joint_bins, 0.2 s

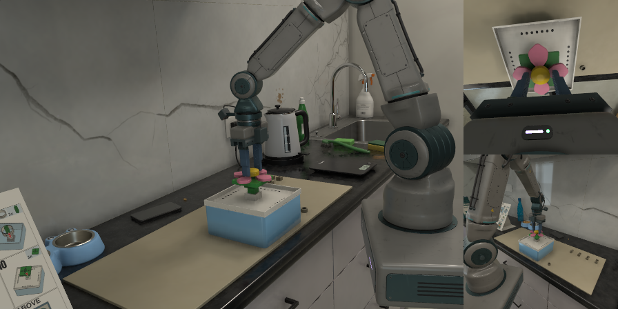R joints 42 15 29 119 -10 48 17, 450 -120 179, 0 0 -100, -42 -91 0, 45. Torso joints 554. Base. Camera 260 975 506, 21 -95 -25, -98 -20 -7

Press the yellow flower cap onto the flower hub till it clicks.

129 125 129 126 131 133 126 105 128 128 128 128
